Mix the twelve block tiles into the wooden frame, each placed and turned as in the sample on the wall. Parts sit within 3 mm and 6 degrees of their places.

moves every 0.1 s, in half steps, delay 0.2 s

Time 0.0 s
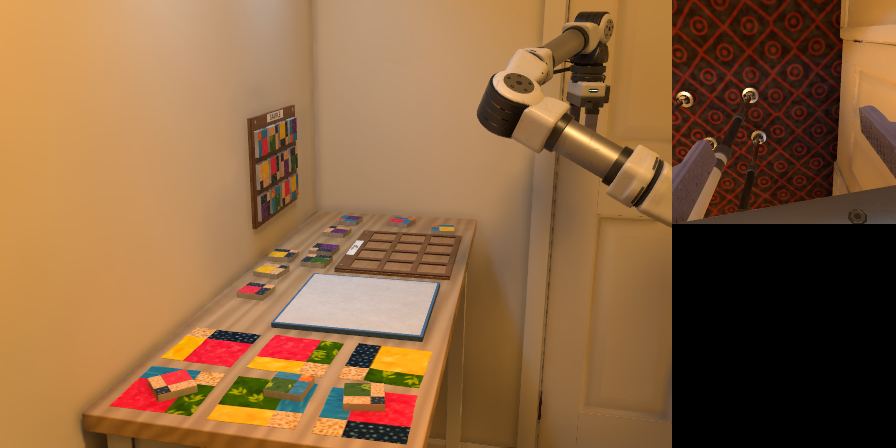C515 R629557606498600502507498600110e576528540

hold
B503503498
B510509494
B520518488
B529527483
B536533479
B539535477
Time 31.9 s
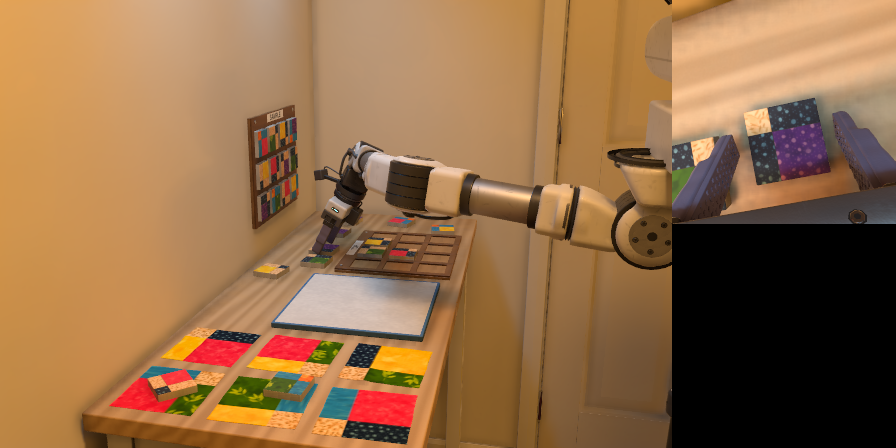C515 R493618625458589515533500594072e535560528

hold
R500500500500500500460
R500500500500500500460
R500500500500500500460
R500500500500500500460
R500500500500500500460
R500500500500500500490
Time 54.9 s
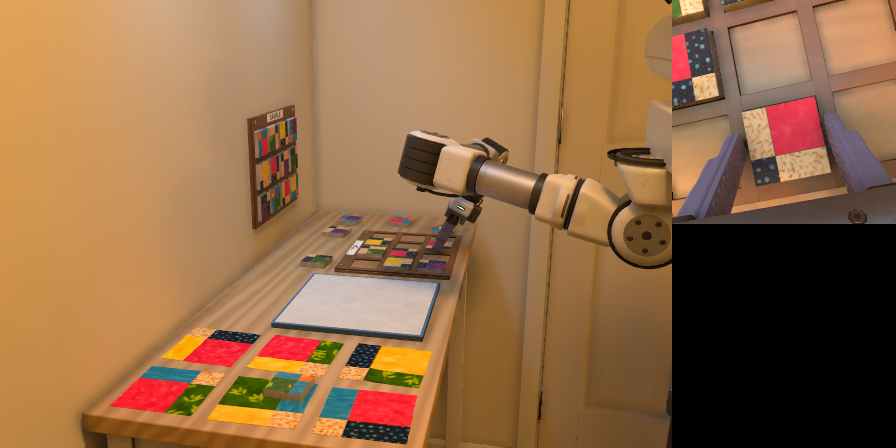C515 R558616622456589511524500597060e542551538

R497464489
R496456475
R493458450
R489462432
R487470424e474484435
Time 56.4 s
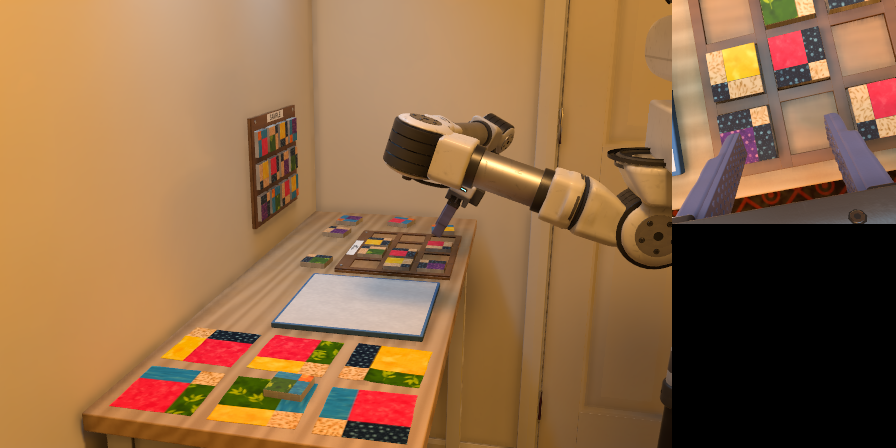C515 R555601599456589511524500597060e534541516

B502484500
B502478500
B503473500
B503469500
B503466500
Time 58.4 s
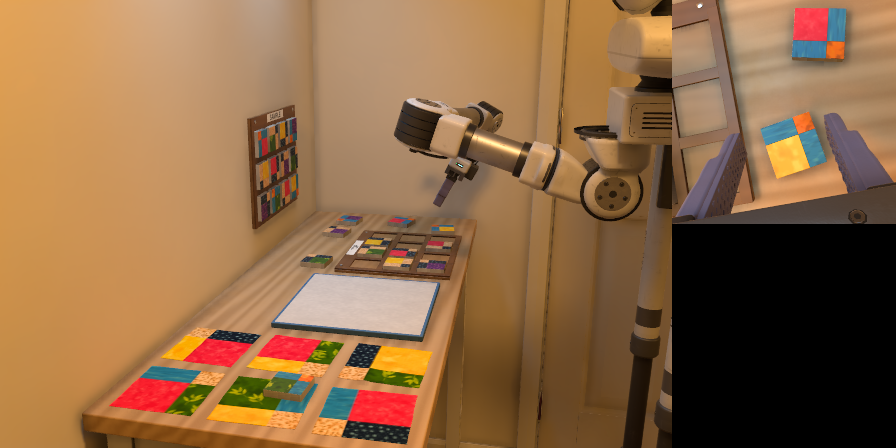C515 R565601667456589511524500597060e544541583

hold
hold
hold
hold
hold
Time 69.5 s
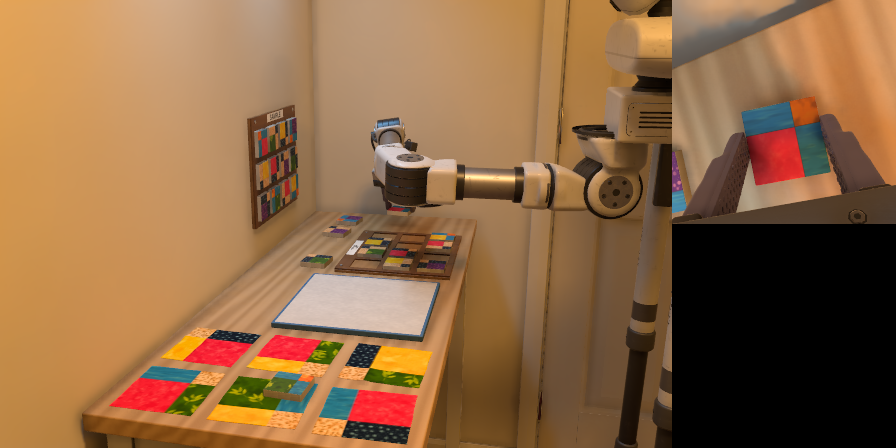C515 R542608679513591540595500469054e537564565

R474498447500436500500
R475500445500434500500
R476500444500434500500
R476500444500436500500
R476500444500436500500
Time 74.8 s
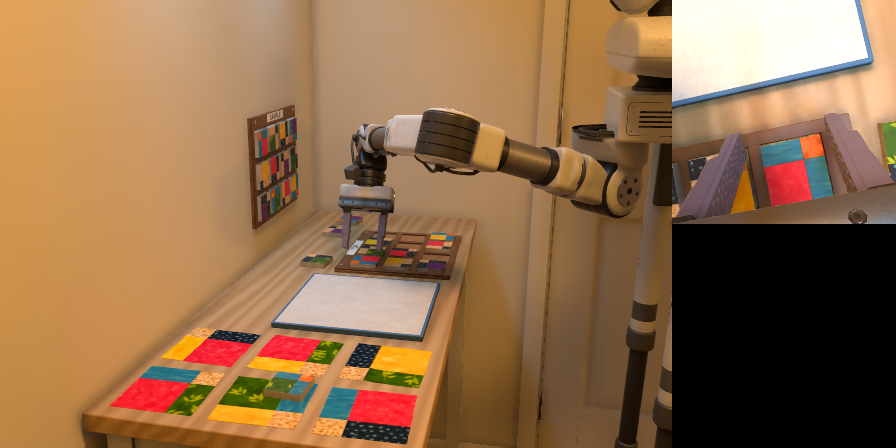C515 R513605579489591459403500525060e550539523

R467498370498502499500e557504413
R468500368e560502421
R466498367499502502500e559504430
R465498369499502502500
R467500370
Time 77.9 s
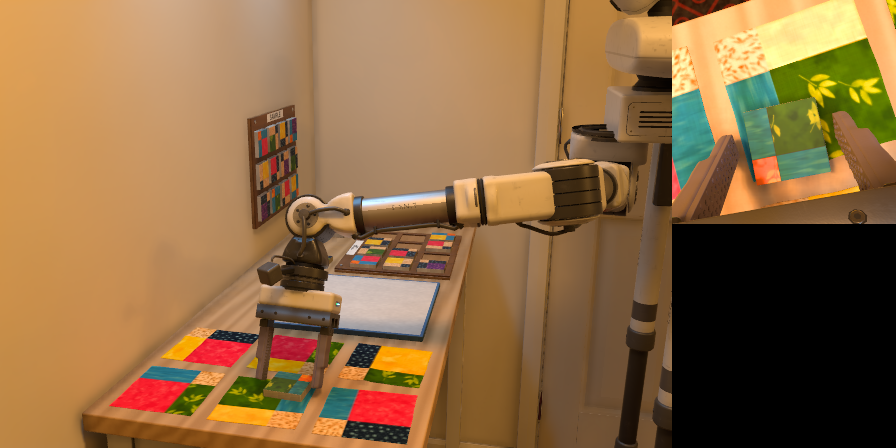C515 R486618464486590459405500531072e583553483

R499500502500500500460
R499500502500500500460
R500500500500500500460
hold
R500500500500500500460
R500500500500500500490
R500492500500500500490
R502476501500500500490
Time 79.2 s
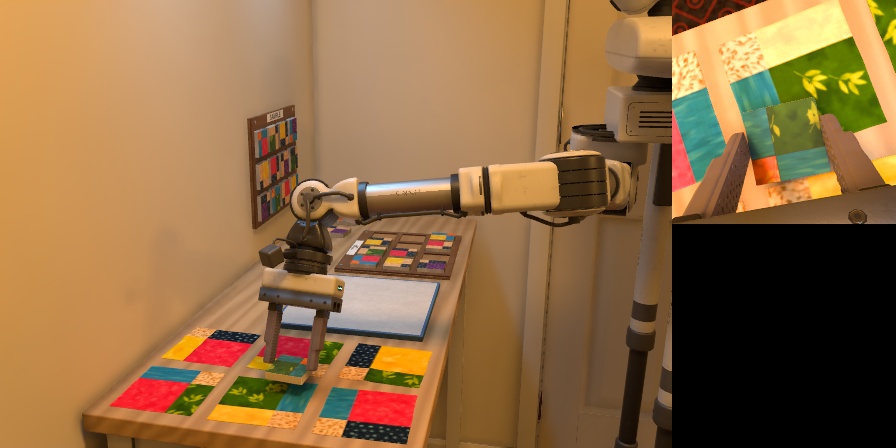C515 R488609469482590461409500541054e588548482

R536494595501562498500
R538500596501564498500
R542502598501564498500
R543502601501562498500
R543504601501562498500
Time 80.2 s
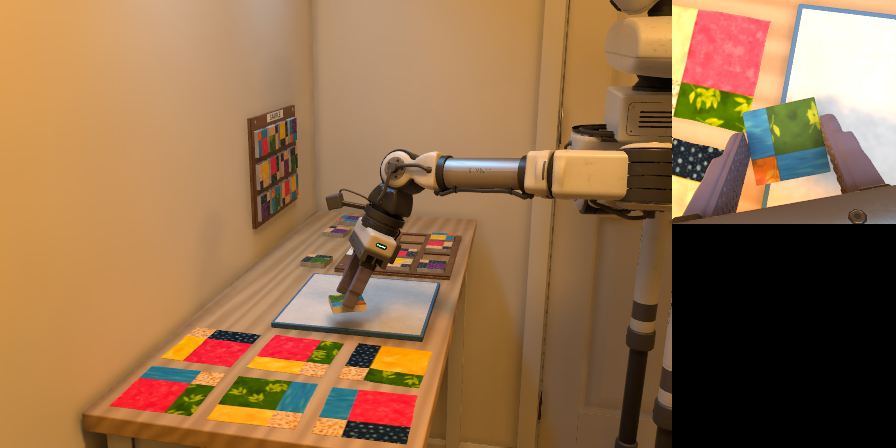C515 R508606520457590499497500600054e610548474

R550500603501564498500e494530494
R553502602501562498500e486528497
R553502602501562498500
R555500603500562500500
R558500603500562500500
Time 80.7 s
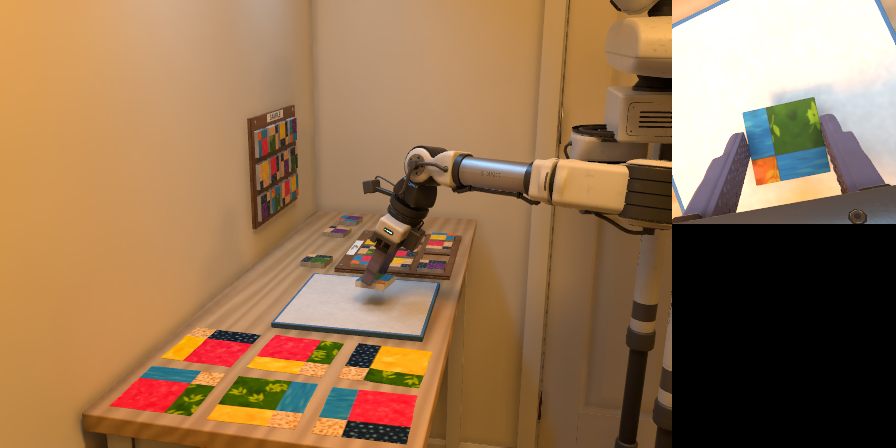C515 R522606548463590522552501585054e608553473

R558500603501562498500
R559502601501564498500
R560502602501564498500
R562502603501562498500
R561504600501560498500
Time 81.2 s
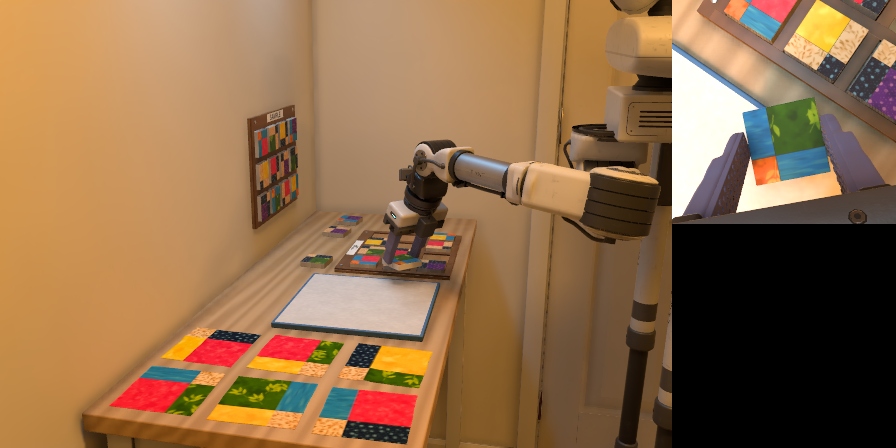C515 R537606575482590538591500542054e593557477

R561508597500560500500
R556512588502554501500
R549516573500546500500
R536518552501534498500
R521520532501522498500
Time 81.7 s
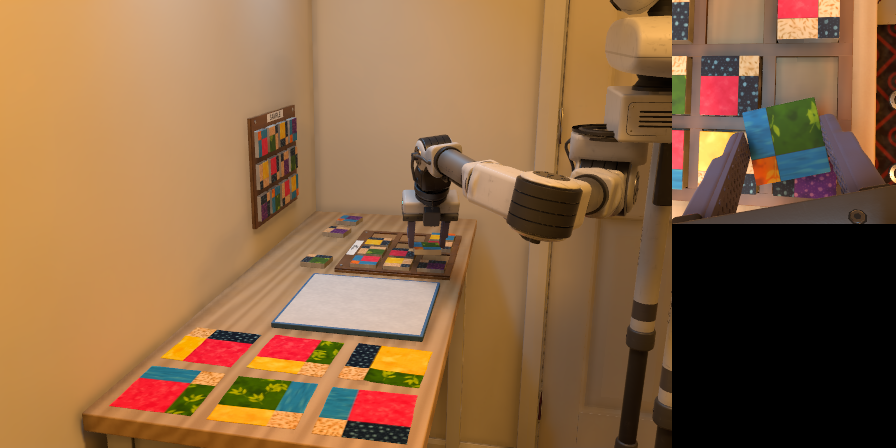C515 R552608600504590543599500490054e571560490

R511516517500510500500
R505508507
R501502503500500500500
hold
hold
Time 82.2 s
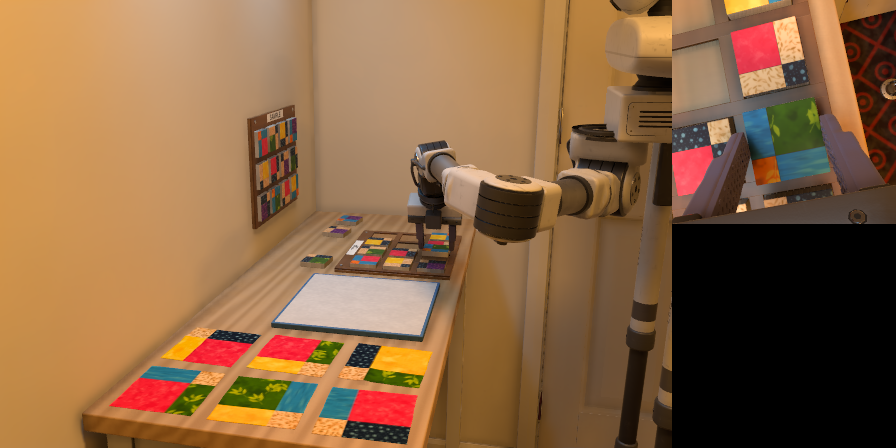C515 R557612607510590541597500476054e566562494

hold
R498504499
R498508499500502500500
R498512499
R499516497
R499514497
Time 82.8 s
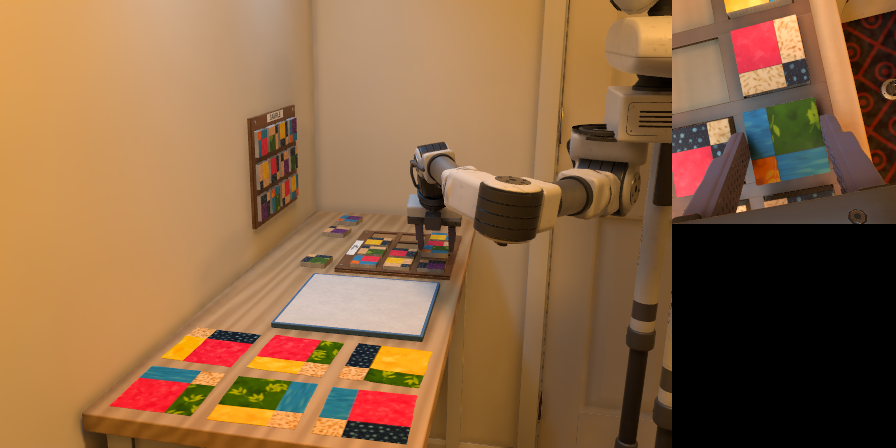C515 R556613607511590541597500475054e566563494

R500508500
hold
hold
R500500500
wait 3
R500500500500500500510
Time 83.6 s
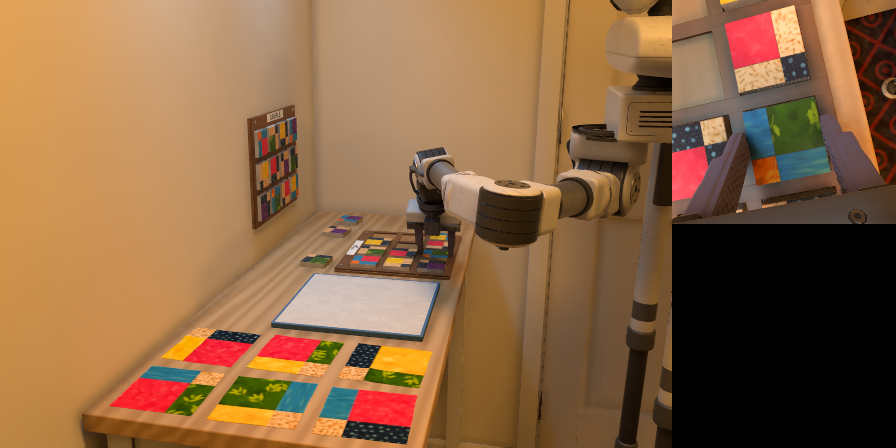C515 R556615606511590541597500475054e566564494

R500500500500500500506
hold
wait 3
R500494500
R500482500
R493468508
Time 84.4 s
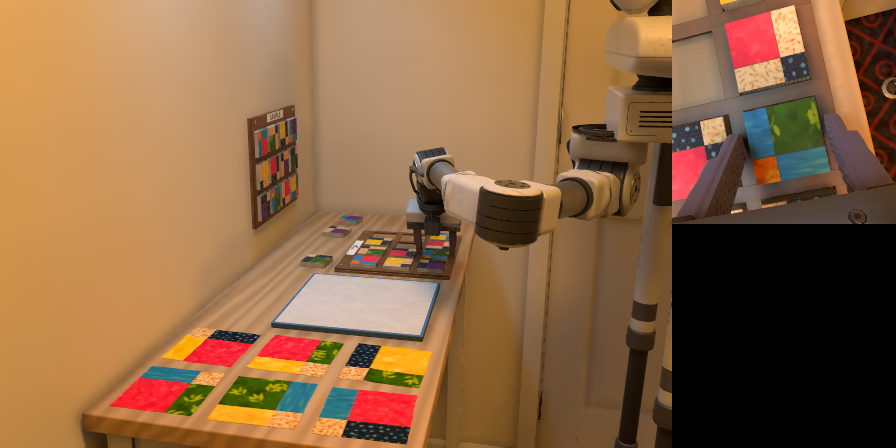C515 R556615606511590541597500475060e566563494

R477460526
R455460548500502500500
R434470571500504500500
R418482587500506500500
R411492595502506501500
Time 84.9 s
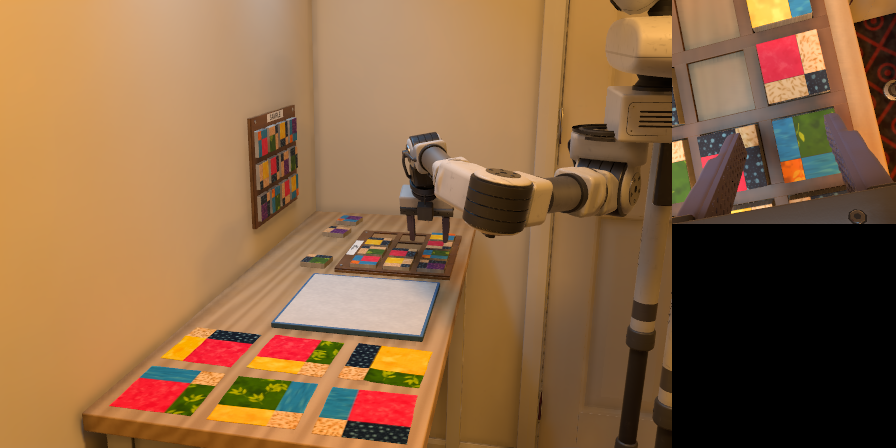C515 R547606616512590541596500473060e557559504

R407498597501504503500
R407500599501504503500
R407500599500506500500
R405502598500506500500
R410504592
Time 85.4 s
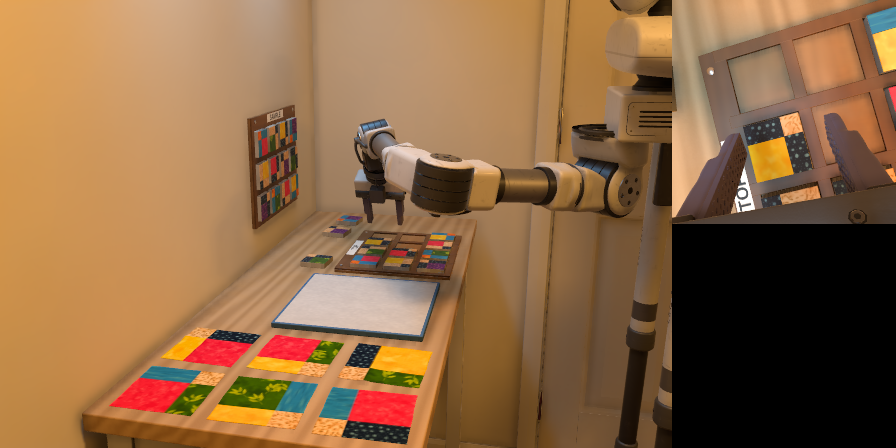C515 R523604641514590540595499468060e542559532

R422506580501502503500
R437506565501502503500
R452510549501502503500
R467510530
R483506514
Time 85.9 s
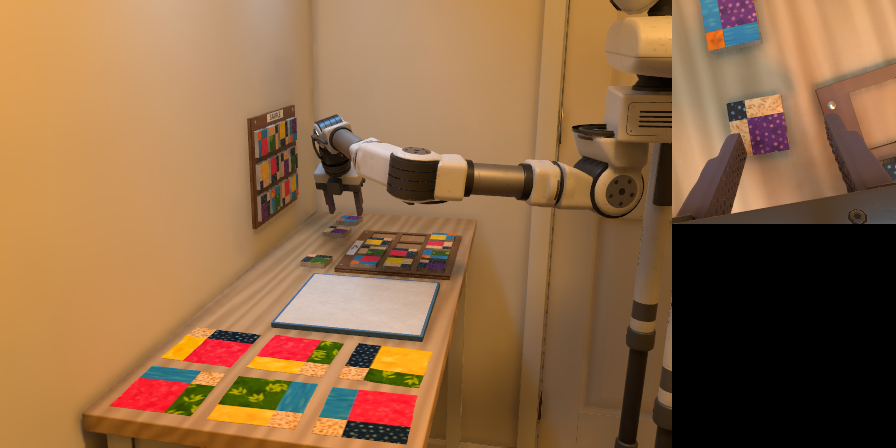C515 R505605659516590540594499465060e537561558

hold
hold
R500518500500504500512
R501536503500506500500
R501546503500504500500
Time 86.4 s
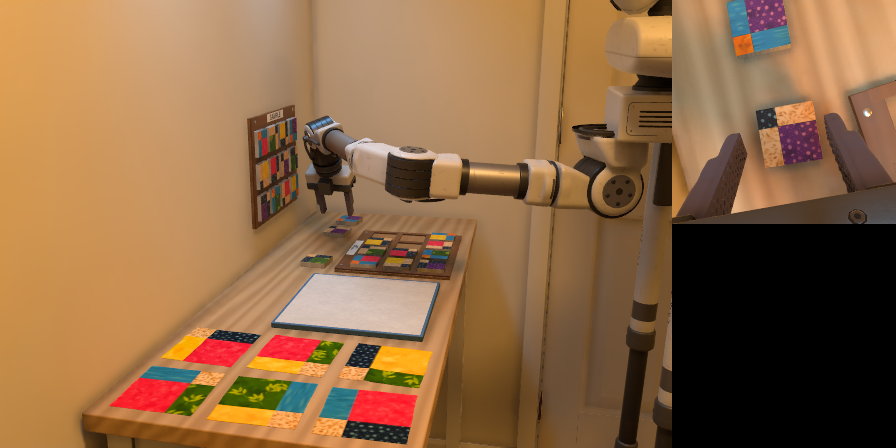C515 R502607662515590540594500465060e537562561

R499542502
R500534500
R500524500
R500512500
hold
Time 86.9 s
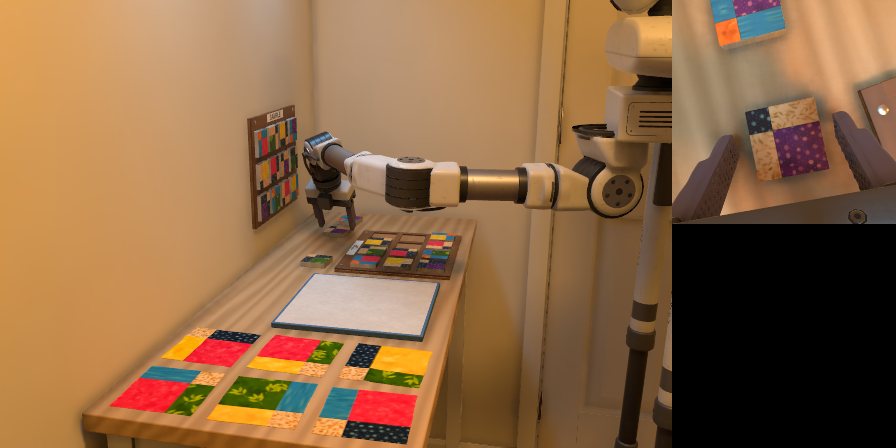C515 R502617663516590540593500462072e537567561

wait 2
R500500500500500500460
R500500500500500500460
R500500500500500500460
hold
R500500500500500500460
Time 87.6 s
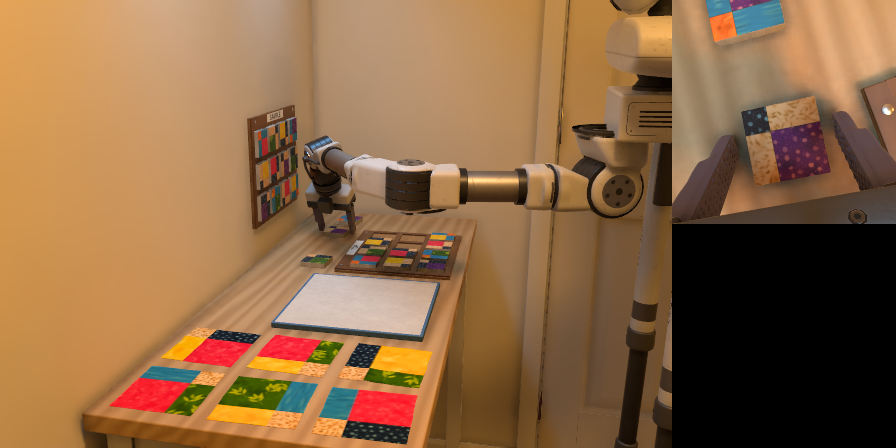C515 R502618663516590540593500462061e537567561

R500500500500500500490
R500492500500500500490
R500476500500500500490
R507460495500492500500
R518450485500478500500
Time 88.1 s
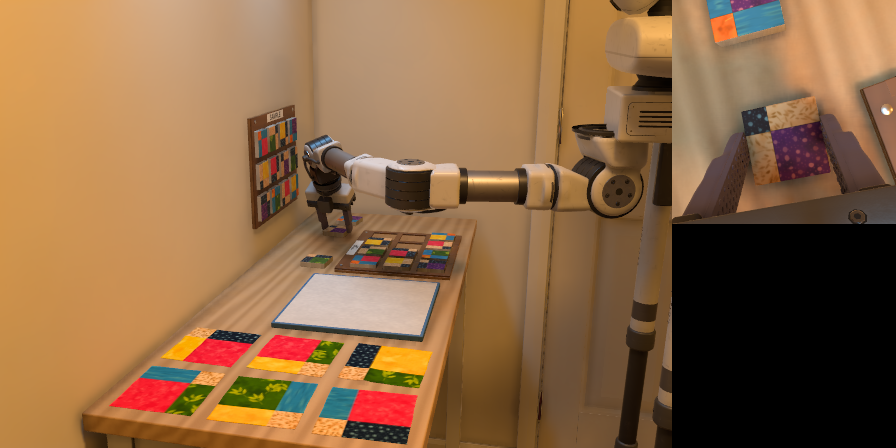C515 R502615663516590540593500463054e537566561

R531454473500462500500
R540466465501450498500
R547482460501442498500
R549494456501438498500
R550500455500436500500
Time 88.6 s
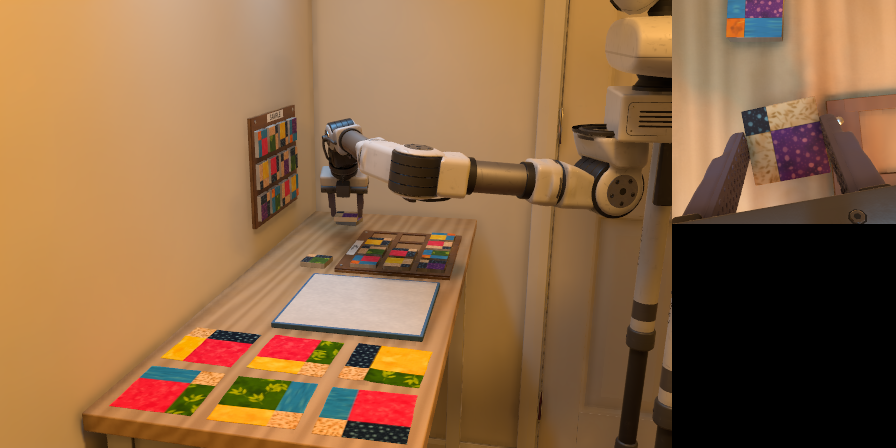C515 R510606656501590543600500498054e539556546

R550502455501436498500
R550500455501436498500
R551500453501438498500e522450476
R551500453500438500500e512482482
R549502452500436500500e508490490
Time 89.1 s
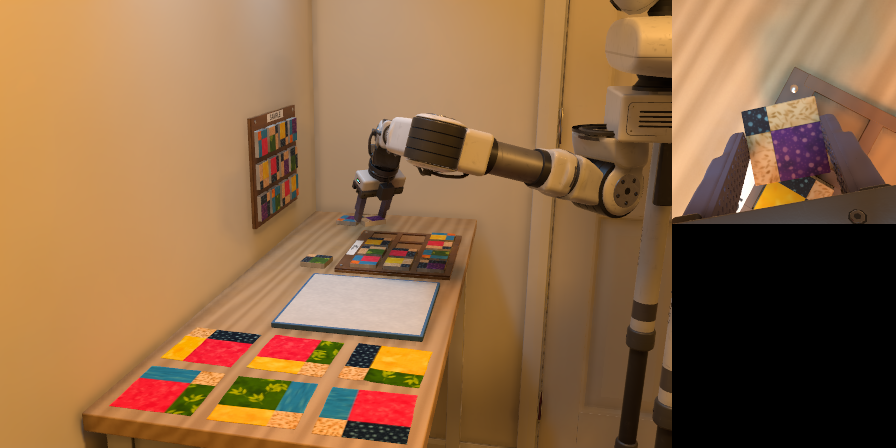C515 R525606642475590535581500558054e545541534

R548506454501436498500e501500498
R550506455501438498500e495506504
R546512457501444498500e496502511
R538516464500454500500e498492517
R529518473498464499500
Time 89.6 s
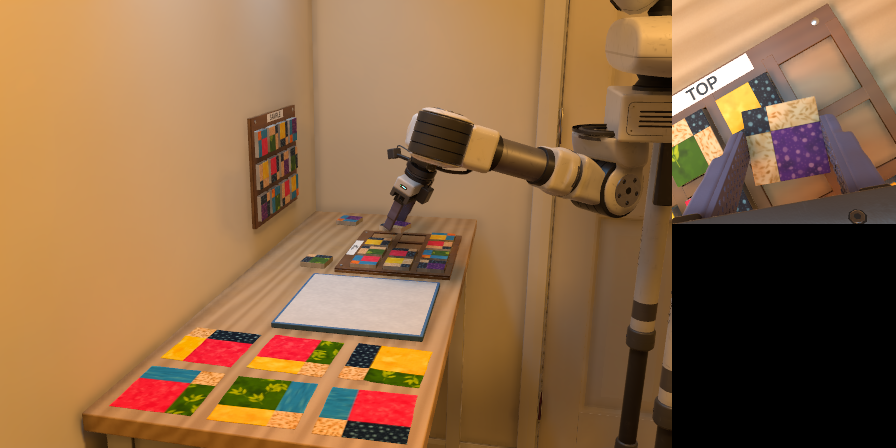C515 R537607631461590519543500590054e545541533

R519520483498476499500
R510516490500486500500
R505508496
hold
hold
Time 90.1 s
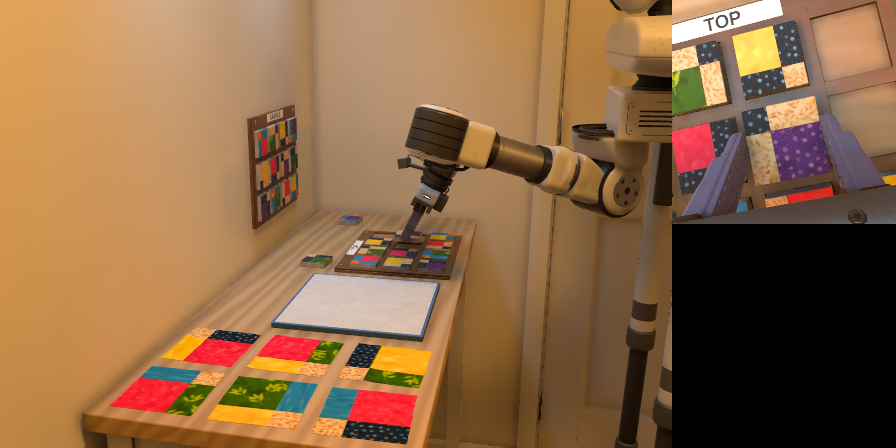C515 R542611627458590511525500597054e545540536

hold
R500506500
R500512500
R500518500
R500520500
R500516500
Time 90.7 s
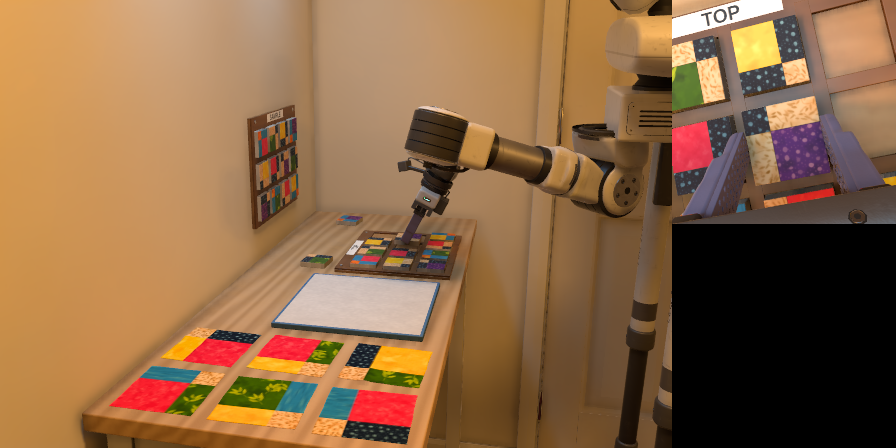C515 R542614627458590511525500597054e544541536

R500510500500498500500
R500504500
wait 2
R500500500500500500510
R500500500500500500506
hold
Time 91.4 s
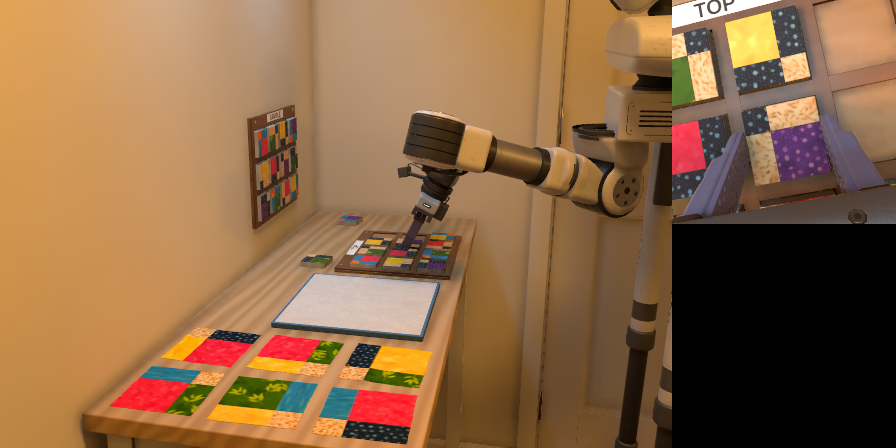C515 R542616627458590510524500597054e544542537

hold
R500492500
R500478500
R487464495
R465456485500502500500
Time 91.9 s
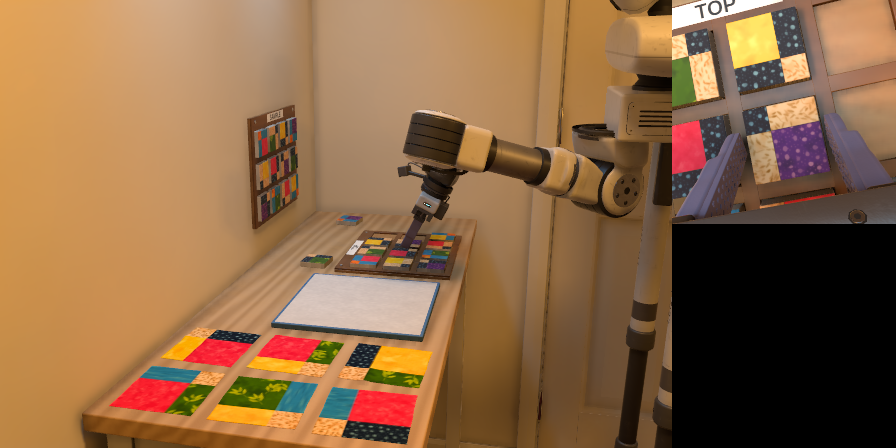C515 R542613627458590510524500597060e544541536

R438458472500504500500
R415468464
R400482458498504499500
R394492456
R394498456500504500500
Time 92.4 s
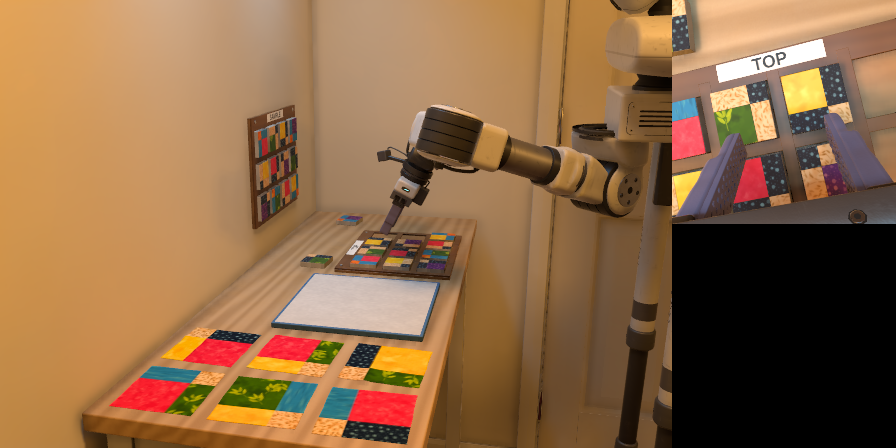C515 R524605619459590511526500596060e549540524

R394500456500504500500
R401502457500504500500
R409504461500504500500
R423506469
R443508475500502500500
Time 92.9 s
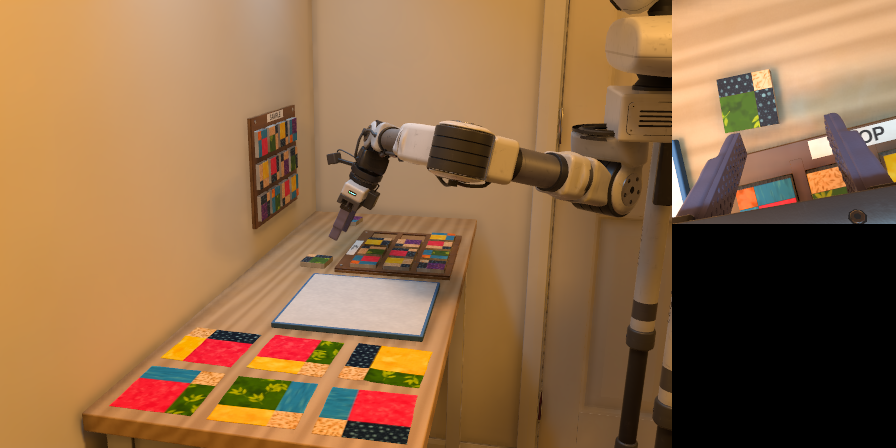C515 R498605608460591513530500595060e552545516

R465508485
R485504494
hold
R500500500
hold
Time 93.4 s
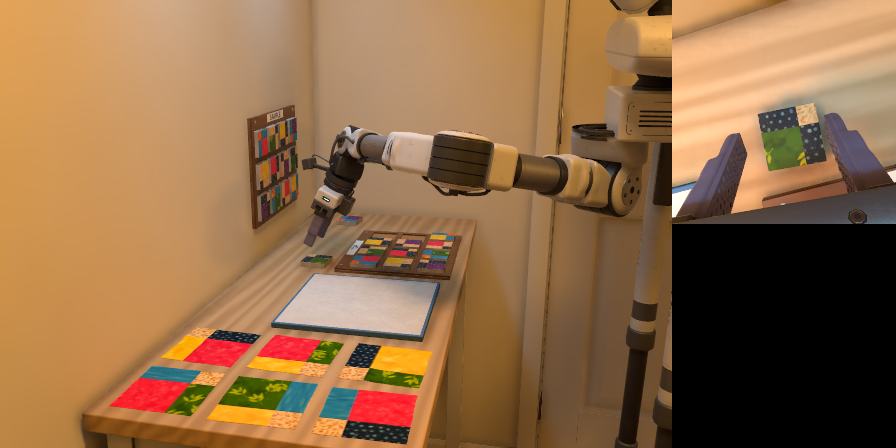C515 R489607604460591513531500595060e551548516

R500508500500500500512
R502526501500502500500
R504538502
R502542501
R502538501
R502530501
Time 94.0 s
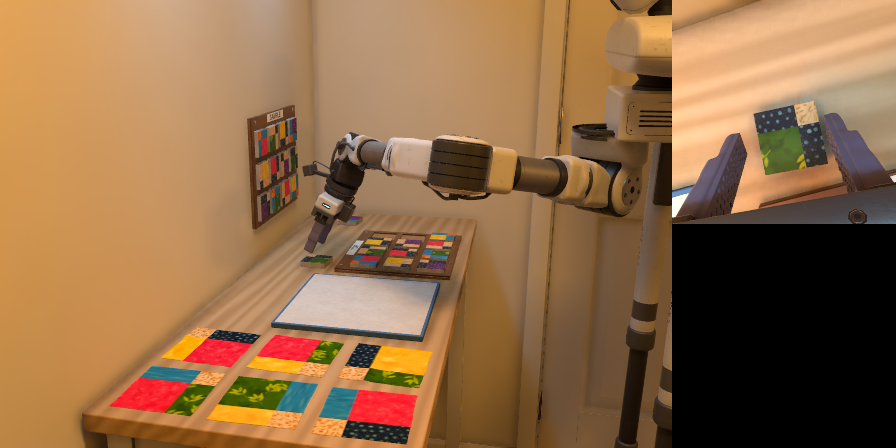C515 R490614604460591513532500595072e550551516

R500518500
R500508500
hold
hold
hold
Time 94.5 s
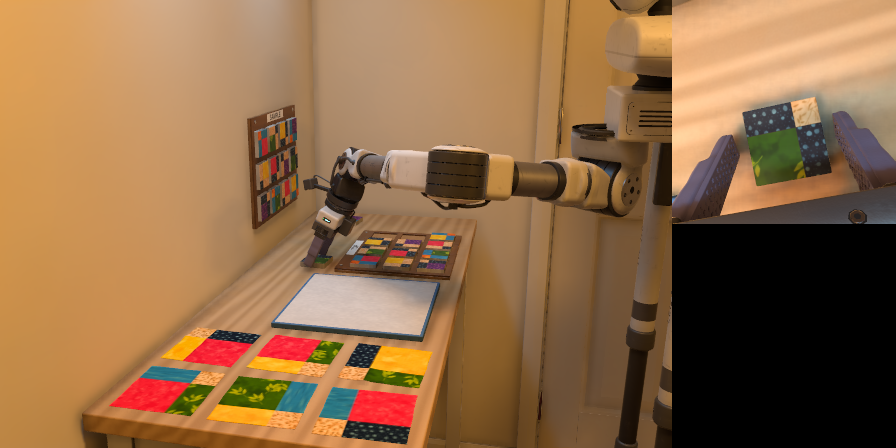C515 R490618604460591513532500595072e550553516

R500498500500500500460
R500498500500500500460
R500500500500500500460
R500500500500500500460
R500500500500500500490
R500500500500500500490
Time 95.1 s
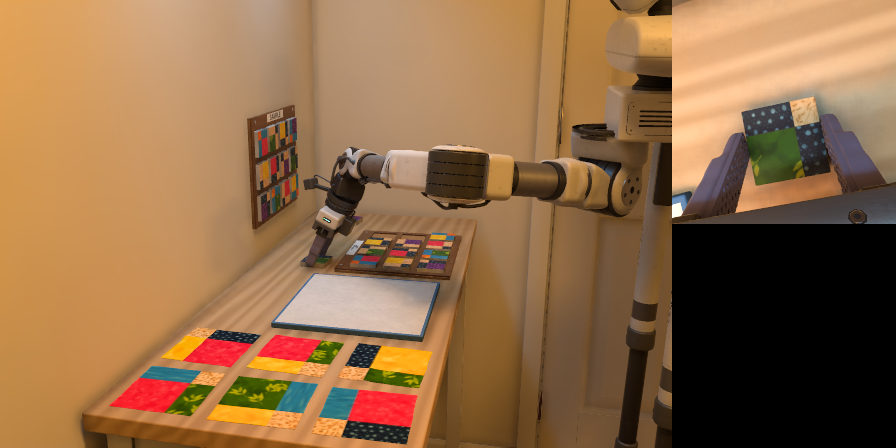C515 R490618604460591513532500595055e550553516

R500492500500500500490
R502478501
R513464509
R531454522
R557456541500498500500
R581466556500496500500
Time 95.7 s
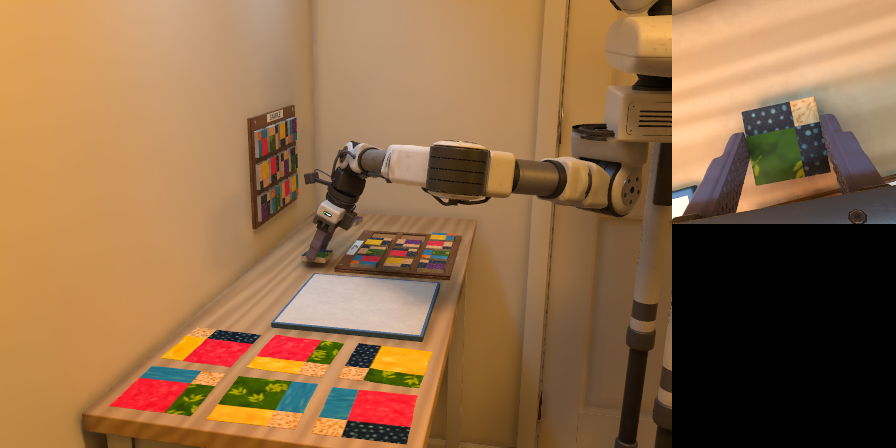C515 R493611607460591513532500595054e550549516

R596480566500496500500
R599492568500496500500
R601498569500496500500
R601502569
R601504569501496498500
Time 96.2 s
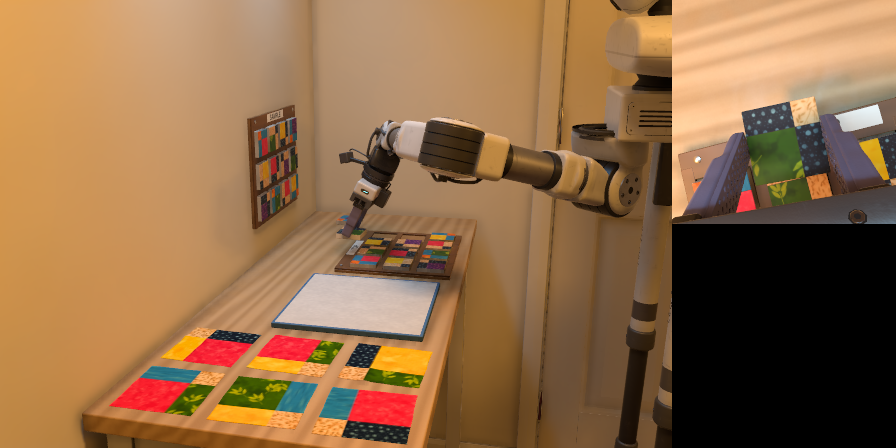C515 R514606622459591512529500596054e547542528

R599508568501496498500
R591514564500496500500
R576518553
R555518537
R536520522501498498500
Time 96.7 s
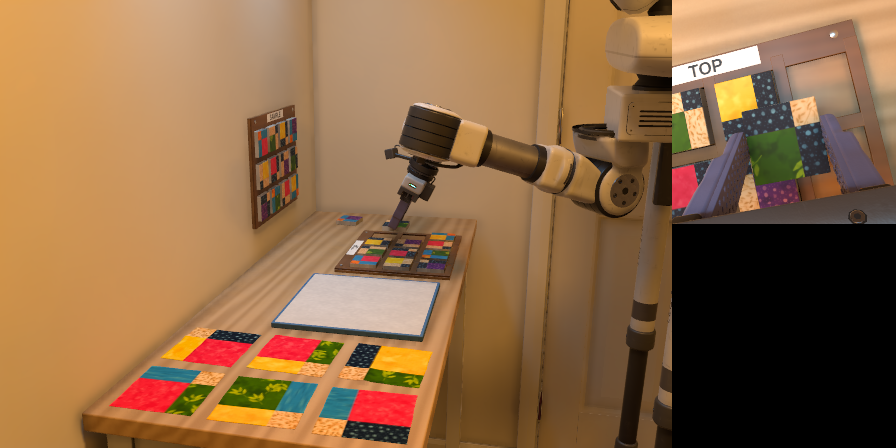C515 R539608640459591510525500597054e542540550

R520516513
hold
hold
hold
R498506499
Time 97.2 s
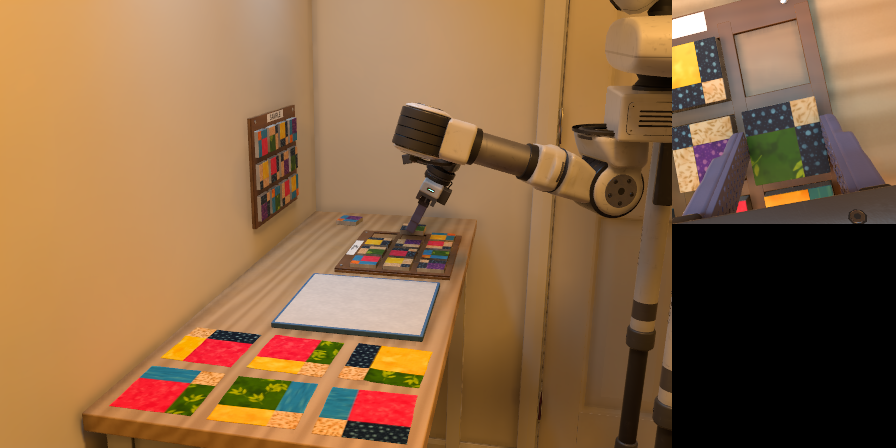C515 R546612644459591510524500597054e541541555

R498512499
R500516500
R500518500
R500516500
R500510500
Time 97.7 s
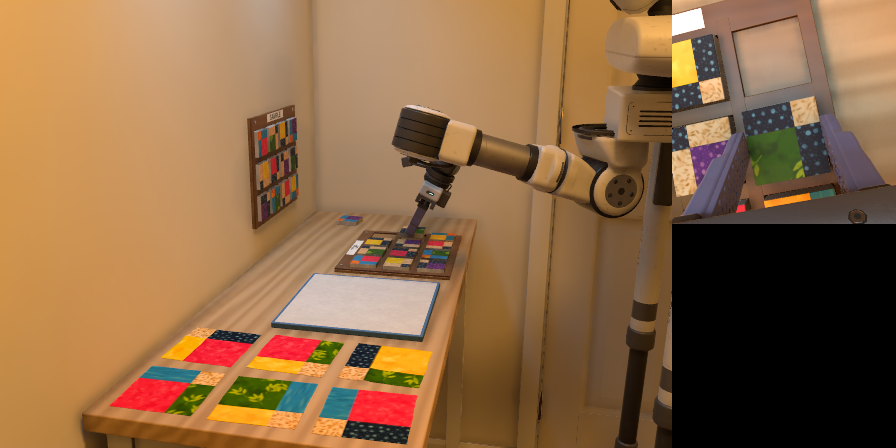C515 R546614644459591510524500597054e540543555

R500504500
hold
hold
R498500499500500500510
R500500500500500500506
R500500500
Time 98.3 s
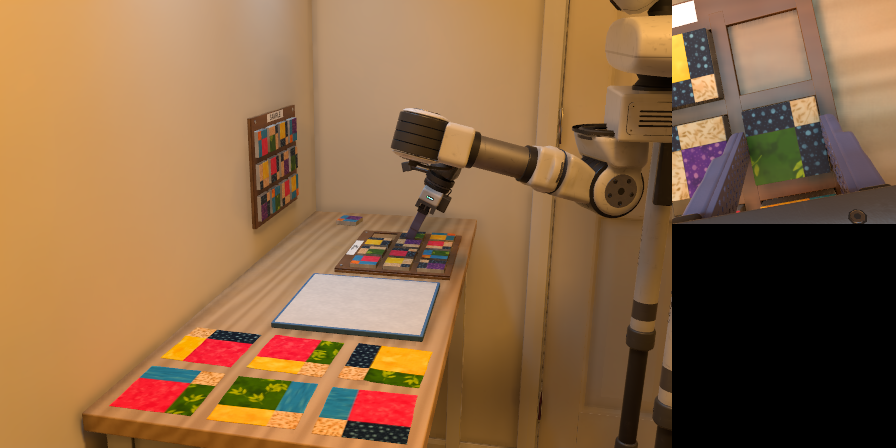C515 R546616644459591510524500597054e540543556

hold
R500492500
R500476500
R493462508500508500500
R484454521499522502500
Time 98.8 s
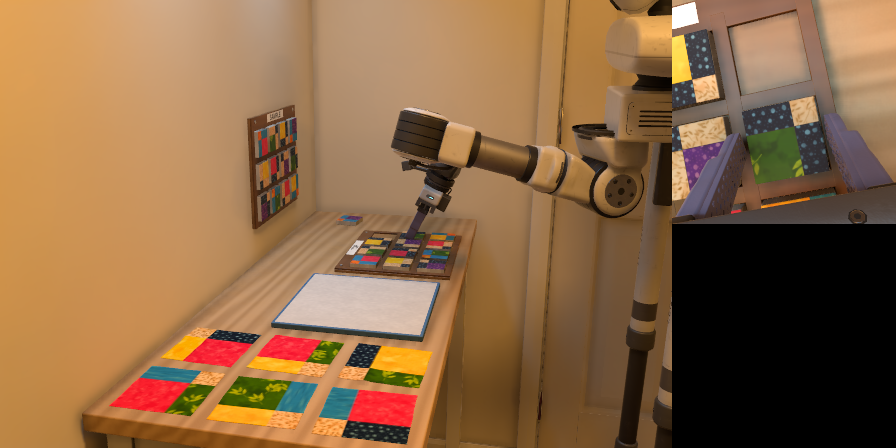C515 R546614644459591510524500597060e540542555

R471458536499536502500
R461470549500548500500
R456484556500558500500
R455492557502560501500
R456498558502560501500
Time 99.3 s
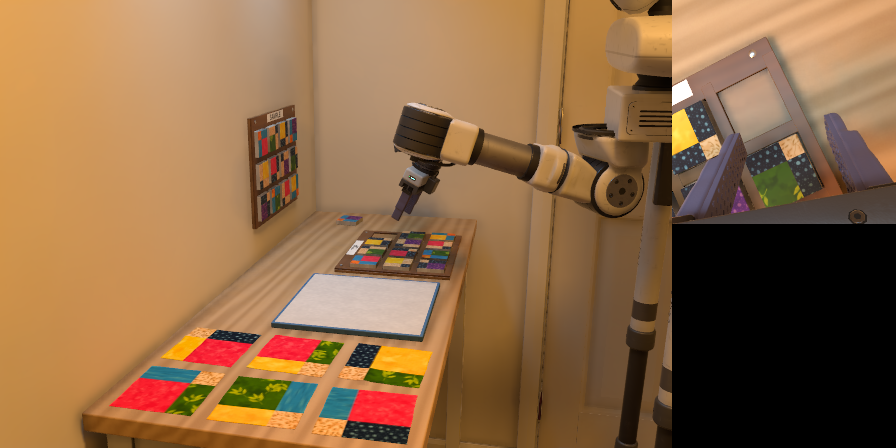C515 R537605656467591526561500579060e541542553

R456500558501560503500
R456500558501560503500
R457498556502560501500
R458500555500560500500
R457500554502560501500
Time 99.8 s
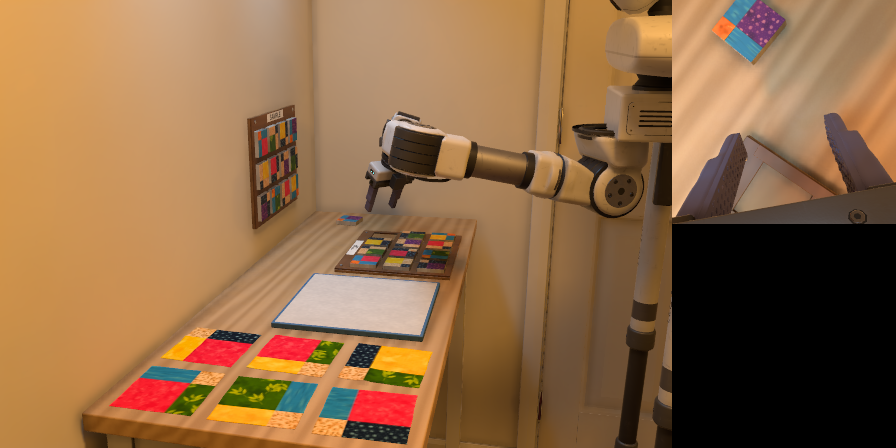C515 R526605669483590539591500541060e538551557

R458500555502560501500
R458500552501560503500
R461502549501558503500
R464504544502550501500
R472506535502540501500
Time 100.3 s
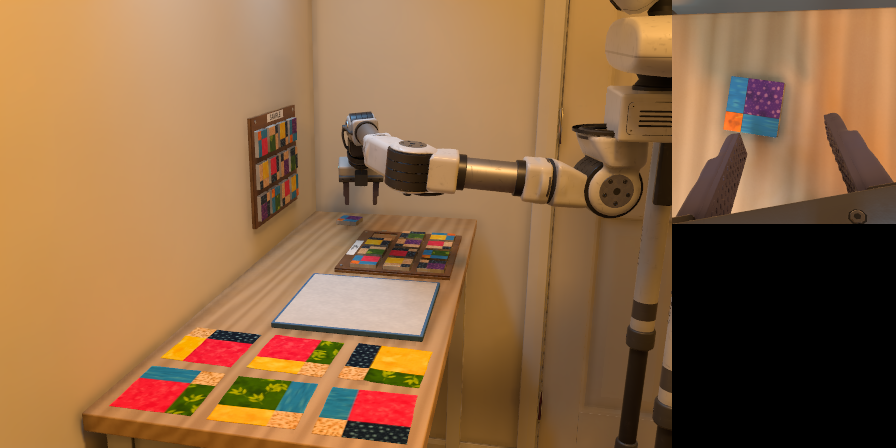C515 R515605683506590544599500487060e538561572

R478508527501532503500
R487508516499520502500
R494504506500508500500
hold
hold
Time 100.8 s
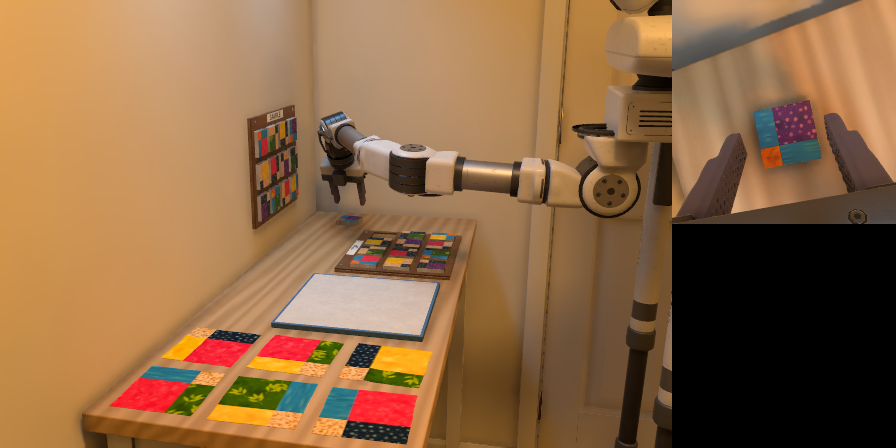C515 R510607689517589541593500463060e540564585

hold
R498518504500500500512
R499536506
R500544504
R499540502
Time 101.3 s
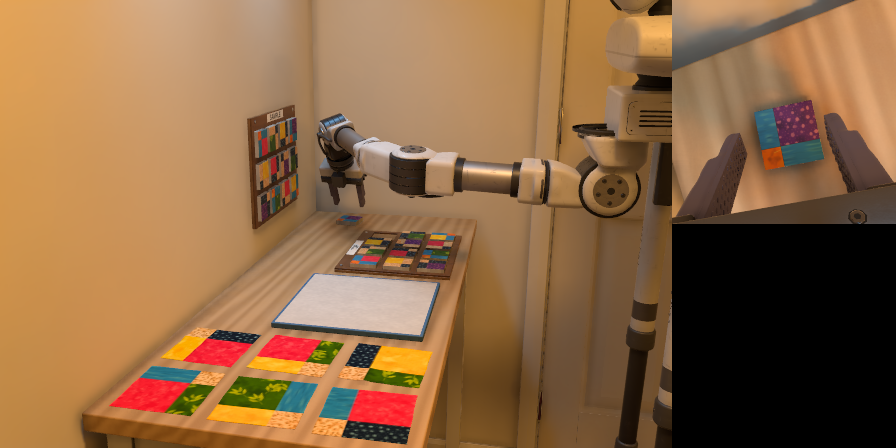C515 R510610690517589542593500463060e540566585

R500534500
R500526500
hold
hold
R500500500
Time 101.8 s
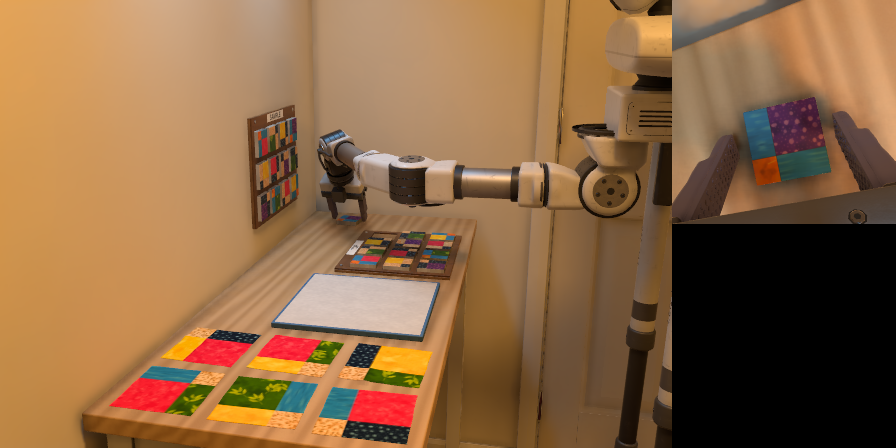C515 R510618690517589542593500463072e540570585

hold
R500500500500500500460
R500500500500500500460
R500500500500500500460
R500500500500500500460
R500500500500500500460
R500500500500500500490
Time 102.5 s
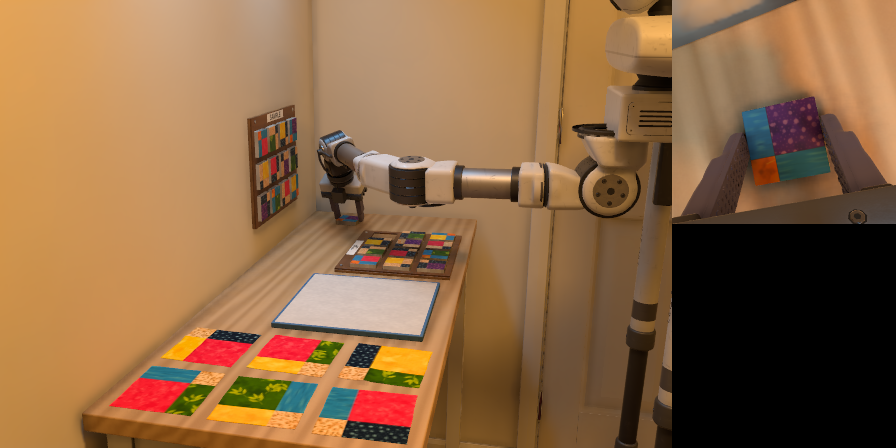C515 R510618690516589542593500463054e540570585

R500498500500500500490
R500484500500500500490
R502468496500496500500
R507456488500484500500
R511450476500470500500
R516460463500456500500
